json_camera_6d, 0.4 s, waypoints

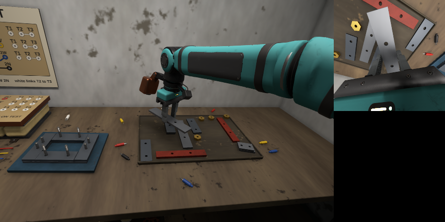R 8 24 685, -9 87 49, -70 29 -65, 40. Camera 465, 7 -87 -48
{"arm": {"position": [0.008, 0.024, 0.685], "rotation": [0.711, 0.403, -0.576, -0.697, 0.294, -0.654], "gripper": 0.040}}

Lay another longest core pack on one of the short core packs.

{"arm": {"position": [-0.162, 0.026, 0.658], "rotation": [0.917, 0.279, -0.285, -0.380, 0.401, -0.833], "gripper": 0.030}}
